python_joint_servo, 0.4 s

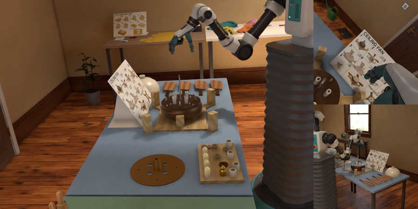R joints 34 8 109 2 -103 8, 539 -282 1110, 5 -1 -100, 99 -15 5, 92, tips 15 -7 124, 24 101 125, 6 101 125, -10 40 66, -21 39 59. Torso joints 441. Base. Camera 1147 1336 1524, -24 -89 -38, -95 30 -9
arm.servo_j([0.585, 0.132, 1.897, 0.035, -1.793, 0.137])
arm.gripper.move(0.092)
arm.move_thumb(0.015, -0.007, 0.124)
arm.move_index(0.024, 0.101, 0.125)
arm.move_middle(0.006, 0.101, 0.125)
arm.move_ring(-0.010, 0.040, 0.066)
arm.move_little(-0.021, 0.039, 0.059)
torso.move(0.441)
base.move(0.000, 0.000, 0.000)

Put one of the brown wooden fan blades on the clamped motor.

arm.servo_j([0.296, 0.498, 1.929, 0.311, -1.504, 0.347])
arm.move_index(0.024, 0.100, 0.125)
arm.move_middle(0.006, 0.100, 0.125)
arm.move_ring(-0.010, 0.041, 0.066)
